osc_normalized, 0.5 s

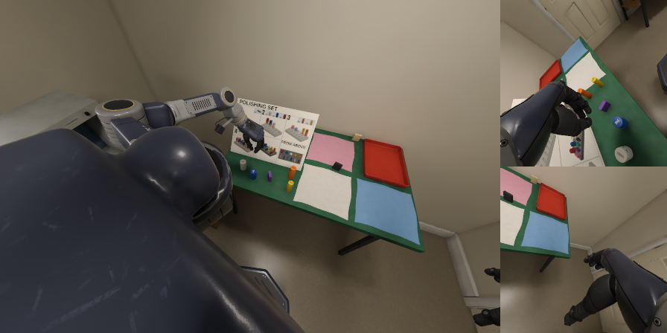R 461 -239 310, 0 0 -100, 100 0 0, 96, tips 15 -12 123, 21 106 124, 4 106 125, -13 107 122, -28 104 102. L 402 449 214, 9 5 -99, -50 86 0, 3, tips 15 -39 125, 24 -58 126, 6 -55 125, -10 -40 66, -21 -39 60. Base. Head 52 52. Camera 79 60 738, 38 48 -79, 79 -62 0

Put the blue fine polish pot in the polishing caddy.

[0.000, 0.000, 0.000, 0.000, 0.000, 0.000, -1.00, 0.000, 0.000, 0.000, 0.000, 0.000, 0.000, 0.000, 0.000, 0.000, 0.000, 0.000, 0.000, 0.000, 0.000, 0.000, -0.005, -0.005, -0.070, 0.000, 0.000, 0.000, 0.07, 0.000, 0.156, 0.003, 0.002, -0.122, 0.000, -0.001, -0.155, 0.001, 0.000, 0.000, 0.000, 0.000, 0.000, 0.000, 0.000, 0.000, 0.000, 0.000, 0.000]
